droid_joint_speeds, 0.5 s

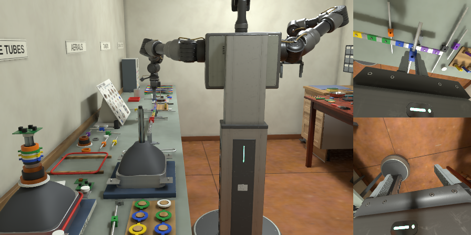R joints 137 52 -128 132 -74 20 156, 398 -358 312, 0 0 -100, 11 -99 0, 110. L joints 96 45 -117 59 -72 15 20, 587 518 147, 0 0 -100, 100 8 0, 17. Torso joints 751. Base. Camera -1587 219 516, 97 6 -23, 6 -100 -2

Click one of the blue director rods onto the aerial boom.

[0.00, 0.00, 0.00, 0.00, 0.00, 0.00, 0.00, 0.00, -0.10, -0.03, 0.01, -0.04, 0.08, -0.02, 0.01, 1.00, 0.000, 0.000, 0.000, 0.000]
